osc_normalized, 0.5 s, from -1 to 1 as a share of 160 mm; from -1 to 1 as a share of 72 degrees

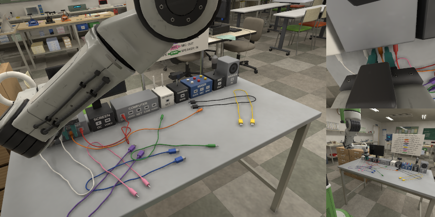R 842 222 848, 22 -1 -98, -1 -100 0, 24. Base. Camera 41 173 1371, 76 -37 -53, -48 -88 -7

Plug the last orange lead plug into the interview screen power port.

[-0.237, -0.144, 0.216, 0.000, -0.001, -0.067, 0.43, 0.000, 0.000, 0.000]
